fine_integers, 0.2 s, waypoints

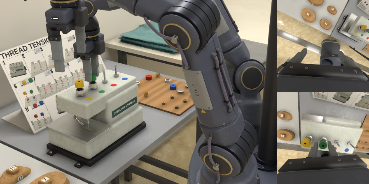R 515 -96 239, 0 0 -100, -13 -99 0, 33. L 424 223 430, 0 0 -100, 0 -100 0, 110. Base. Camera -12 1118 808, 27 -86 -43, -96 -28 -3
51461,-9560,23904,-31329,1988,30,3302,42433,22257,42979,31407,0,-27,11000,0,0,0

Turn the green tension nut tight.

51473,-9619,23900,-30877,-5676,59,3302,42448,22307,42963,31414,1,-14,11000,35,55,2
